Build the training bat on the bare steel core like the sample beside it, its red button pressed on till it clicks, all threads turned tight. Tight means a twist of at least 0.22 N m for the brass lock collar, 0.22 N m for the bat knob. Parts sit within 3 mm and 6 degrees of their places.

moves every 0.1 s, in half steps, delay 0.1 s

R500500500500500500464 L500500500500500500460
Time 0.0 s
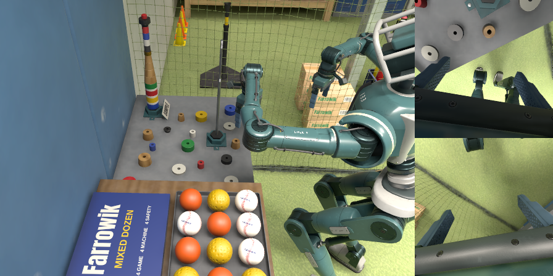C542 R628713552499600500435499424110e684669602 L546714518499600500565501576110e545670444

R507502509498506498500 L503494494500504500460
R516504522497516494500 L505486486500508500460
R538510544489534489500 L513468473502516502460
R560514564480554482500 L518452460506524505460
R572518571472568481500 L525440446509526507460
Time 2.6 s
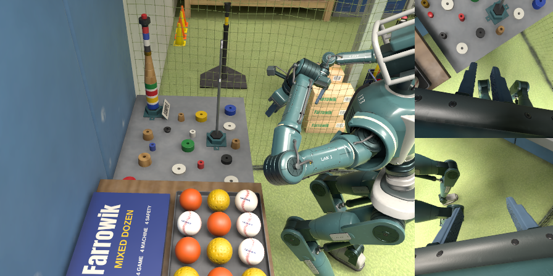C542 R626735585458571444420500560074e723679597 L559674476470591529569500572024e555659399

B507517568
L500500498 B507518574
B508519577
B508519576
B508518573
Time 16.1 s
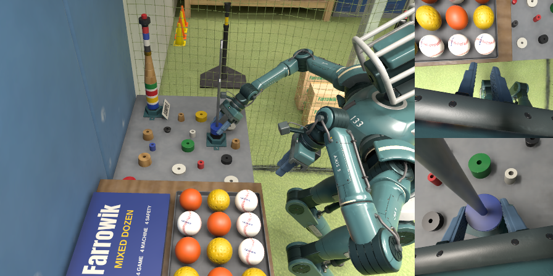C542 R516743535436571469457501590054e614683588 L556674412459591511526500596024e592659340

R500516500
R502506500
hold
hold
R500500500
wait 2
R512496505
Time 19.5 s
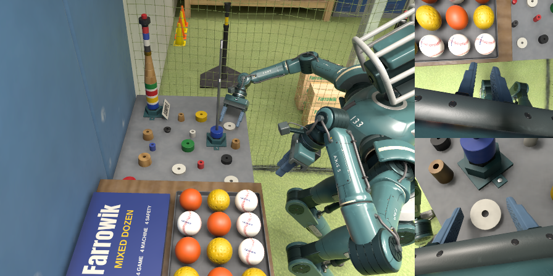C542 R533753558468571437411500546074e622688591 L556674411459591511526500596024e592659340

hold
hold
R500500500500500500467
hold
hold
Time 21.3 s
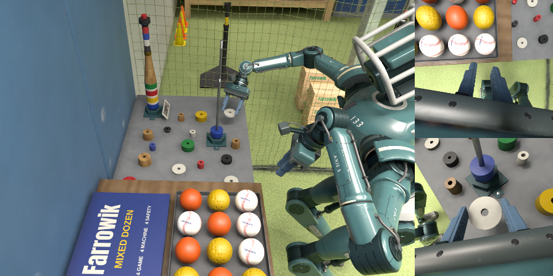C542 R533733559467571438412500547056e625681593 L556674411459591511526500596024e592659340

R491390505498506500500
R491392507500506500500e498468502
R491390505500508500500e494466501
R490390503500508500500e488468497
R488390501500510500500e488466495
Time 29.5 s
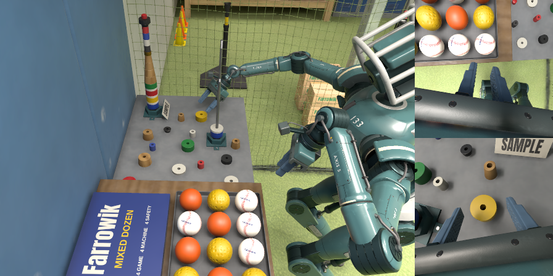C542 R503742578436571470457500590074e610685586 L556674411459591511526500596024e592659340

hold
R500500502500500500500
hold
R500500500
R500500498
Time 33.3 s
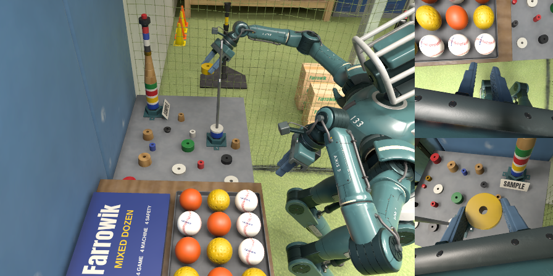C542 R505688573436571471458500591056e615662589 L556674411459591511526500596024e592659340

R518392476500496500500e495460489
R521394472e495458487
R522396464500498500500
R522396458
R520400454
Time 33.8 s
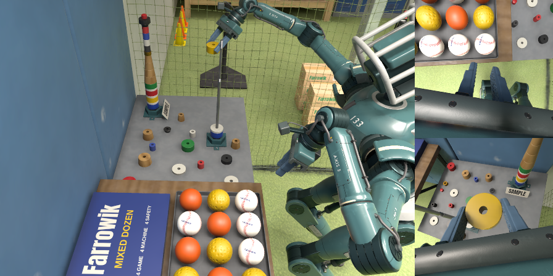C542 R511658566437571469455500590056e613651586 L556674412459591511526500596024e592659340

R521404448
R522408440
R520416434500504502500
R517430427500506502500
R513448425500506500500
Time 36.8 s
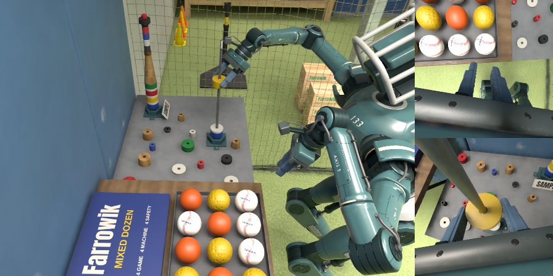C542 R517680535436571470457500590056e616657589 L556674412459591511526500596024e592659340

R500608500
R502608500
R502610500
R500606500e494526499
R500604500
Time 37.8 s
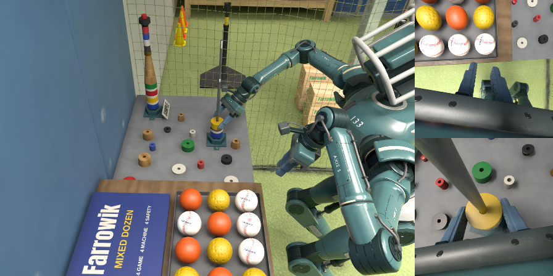C542 R517734535436571470457500590056e614674589 L556674411459591511526500596024e592659340

hold
hold
hold
hold
R513494507
R529484511
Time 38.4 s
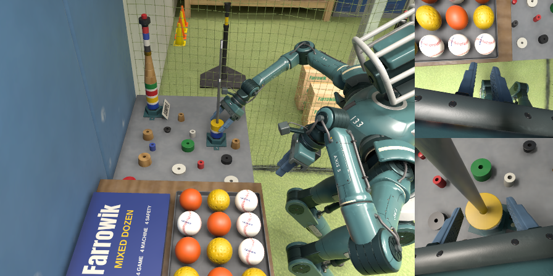C542 R517736535436571470457500590074e613674589 L556674411459591511526500596024e592659340

R551470513
R568460506
R567454490500502500500
R553454469
R531460445e500484500
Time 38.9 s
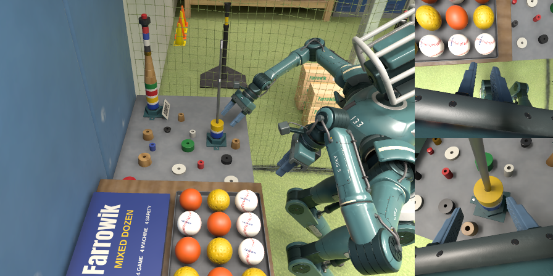C542 R530728536436571470458500591074e626672594 L556674412459591511526500596024e592659340

R509468429e463484488
R478476414500500500500e424490473
R455486407e405494461
R432498409e393500446
R421508420e399504438
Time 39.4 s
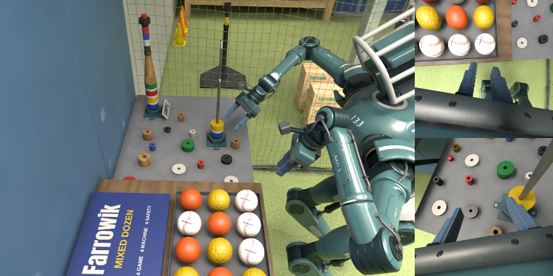C542 R531720520436571471458500591074e614670589 L556674411459591511526500596024e592659340

R410516431e408508435
R405524441e418508428
R400530448
R399538458500498502500
R399542466
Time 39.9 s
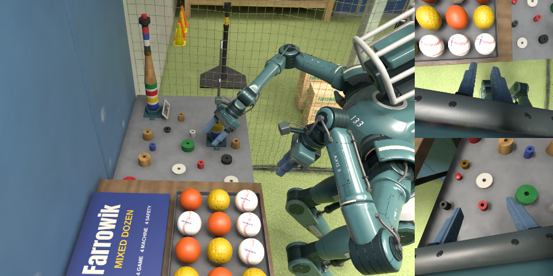C542 R506725499436571471458500591074e590672571 L556674411459591511526500596024e592659340

R400552472
R410556477
R423558483
R447550489
R468538495
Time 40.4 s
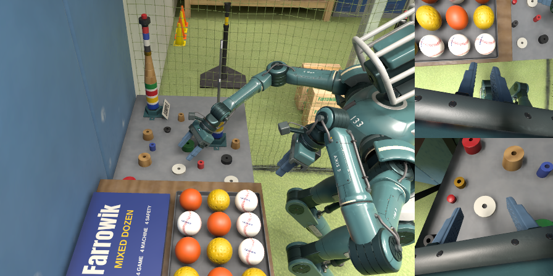C542 R483738491436571470458500591074e577681550 L556674411459591511526500596024e592659340

R486520501
R494508501500500500500
hold
R500500502
R500502500
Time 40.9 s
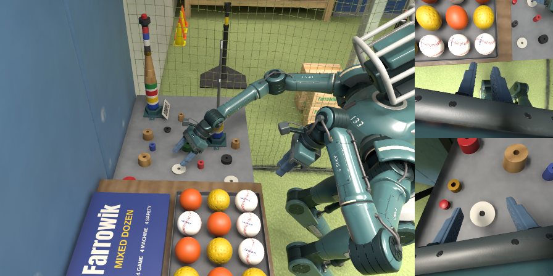C542 R478743491436571470458500591074e576685545 L556674411459591511526500596024e592659340

R498510496
R495522487
R494538483
R494550483
R497548490
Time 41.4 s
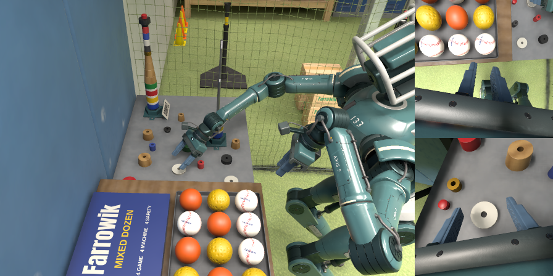C542 R478748489436571470458500591074e575688542 L556674411459591511526500596024e592659340

R500532496
R500516500
hold
hold
R500498500500498500467
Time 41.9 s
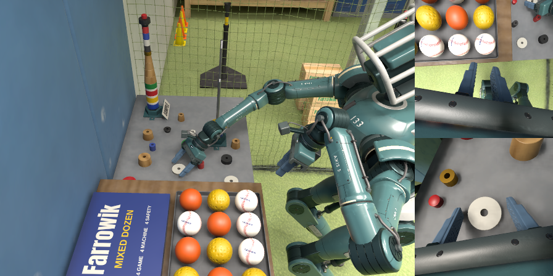C542 R477755487436571470458500591074e575692537 L556674411459591511526500596024e592659340

hold
hold
hold
hold
hold
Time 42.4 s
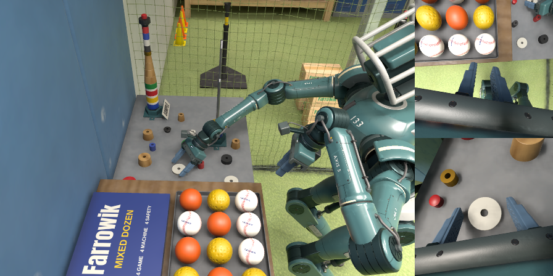C542 R477755487436571469457500590074e575692538 L556674411459591511526500596024e592659340

hold
hold
hold
hold
R500486500
R500468500
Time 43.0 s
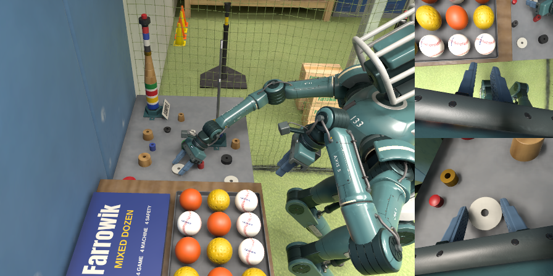C542 R477755487436571469457500590055e575692538 L556674411459591511526500596024e592659340

R502440500500502500500e496456522
R506418501
R508400501500502500500
R512396503500504500500
R516390504500504500500
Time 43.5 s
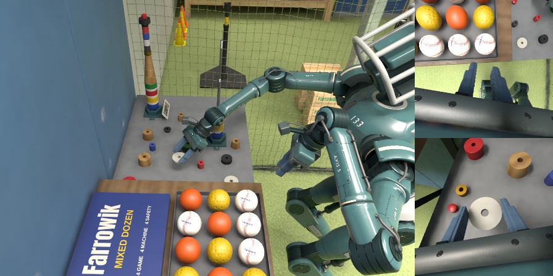C542 R478736487436570470458500591055e575681544 L556674411459591511526500596024e592659340

R520390504500504500500
R522392504500504500500
R524394504500504498500
R527394507500504498500e516438522
R529396509e520438522
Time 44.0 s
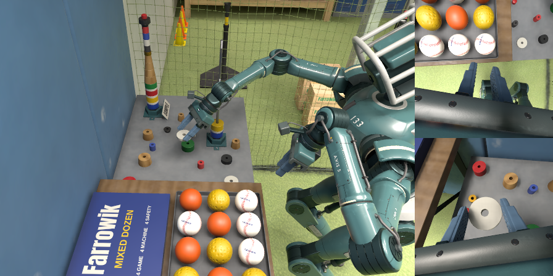C542 R484707489435571473462500592055e577666551 L556674411459591511526500596024e592659340

R533398511500502500500
R535396511500504500500
R537396516
R537396518500502500500
R538400524
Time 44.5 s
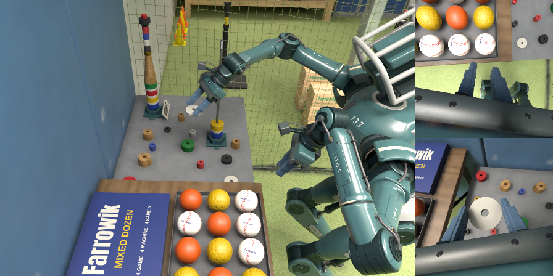C542 R493680492434571475464500593055e583651557 L556674411459591511526500596024e592659340

R540400526
R541404530
R543404536
R542408542
R542410546500498500500
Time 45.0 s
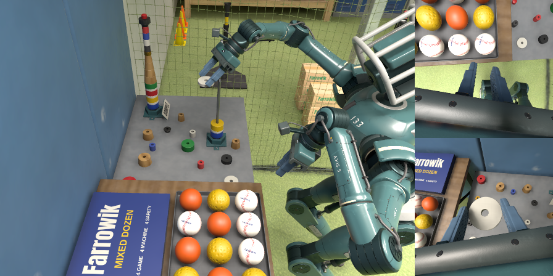C542 R504654500434571475465500594055e591641563 L556674411459591511526500596024e592659340

R541414554e538470522
R538418562500496500500
R538424570500496500500
R533434577500496498500
R528446585500494500500
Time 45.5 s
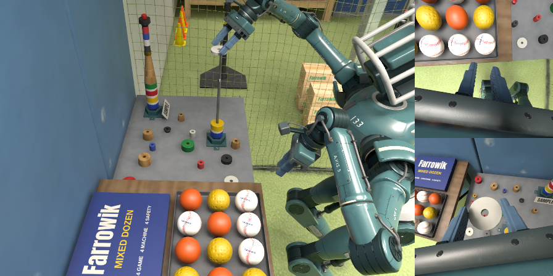C542 R514633516434571473462500592055e600635568 L556674411459591511526500596024e592659340

R522464586500494500500
R511488573500494500500
R501508554
R493524531500498500500
R491526513
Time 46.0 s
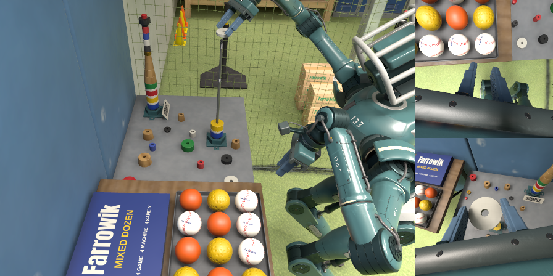C542 R518628534436571470458500591055e606637574 L556674411459591511526500596024e592659340

R494518501
hold
R500500500
hold
R498502500
R498508500
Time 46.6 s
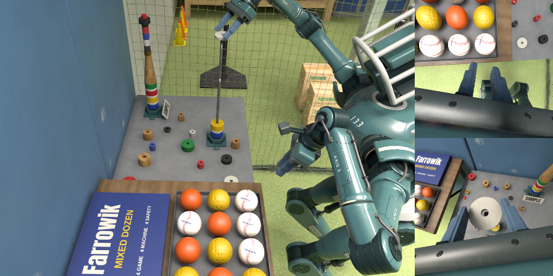C542 R517631535436570470458500591055e606639576 L556674411459591511526500596024e592659340

R498514500
R498516502
R500518500
R500524500
R500532500
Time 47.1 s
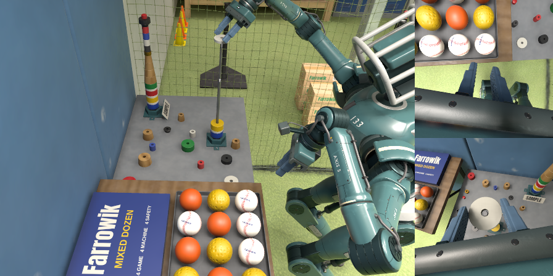C542 R517635535436570470458500591055e607640577 L556674411459591511526500596024e592659340

R500556500
R500580500e517532528
R500600500
R500608500
R500614500500498498500
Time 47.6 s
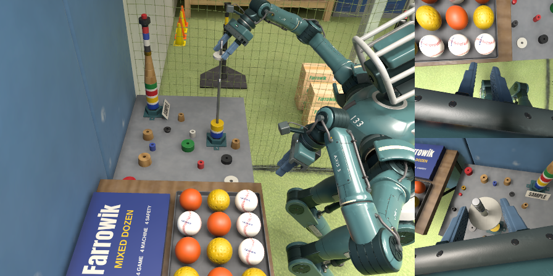C542 R516654535436570470458500591055e610648583 L556674411459591511526500596024e592659340

R500612500
R502614500
R502614500
R500612500e517534514
R500612500e511530509
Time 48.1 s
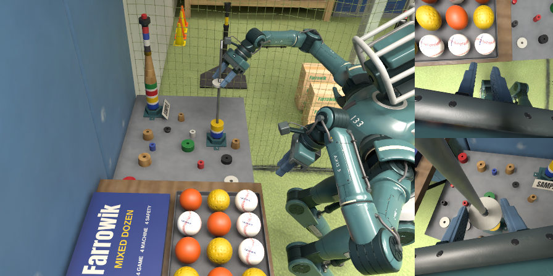C542 R516684535436571470457500590055e615660589 L556674411459591511526500596024e593659340

R500612500e507532507
R500614500
R500614500
R500608500
R502596500
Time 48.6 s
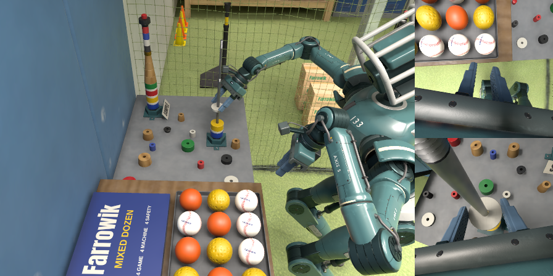C542 R516710535436571470457500590055e616669590 L556674411459591511526500596024e592659340

R500582500
R500558500
R500536500500500500519
R502516500
hold
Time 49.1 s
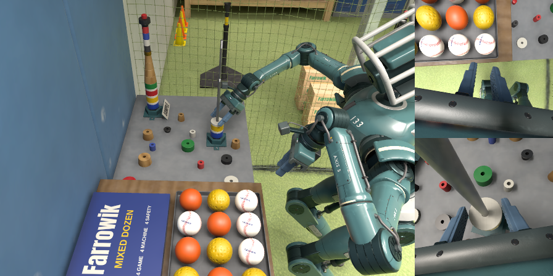C542 R516729535436571469457500590063e615676590 L556674411459591511526500596024e592659340

hold
R500500500
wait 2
R512494505e510490505
R525486510500502500500
R543468512500506500500
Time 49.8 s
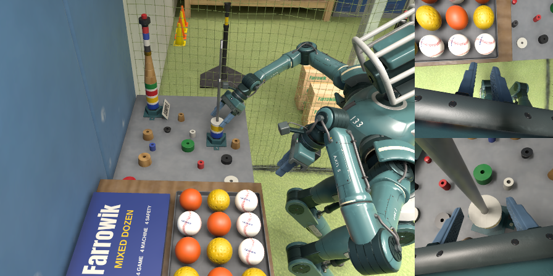C542 R518729536436571470457500590074e616675590 L556674411459591511526500596024e592659340

R554452507500512500500
R553430497500520500500
R544414484500526500500
R529406471500530500500
R514404463500534500500e461464484
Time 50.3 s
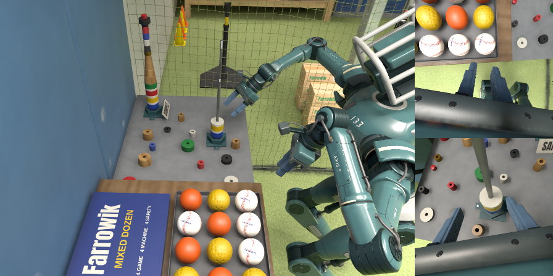C542 R529715536433571478470500595074e626671594 L556674412459591511526500596024e592659340

R502404458500536500500
R494406455500538500500
R488410455500538500500
R482414456500538500500
R478416458500538500500e422436432
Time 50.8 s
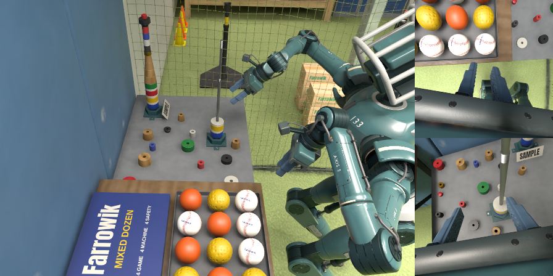C542 R530688524429571503505500600074e611661587 L556674411459591511526500596024e592659340

R476420458502538500500e429434425
R476428460502536500500e439440424
R477438464500532500500
R480452474500522500500
R486468483500512500500
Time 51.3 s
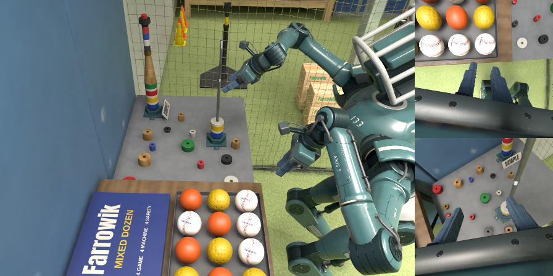C542 R524670514434571524534500594074e593645568 L556674411459591511526500596024e592659340

R493486491500506500500
R498496498
hold
hold
R500504500 L500504500
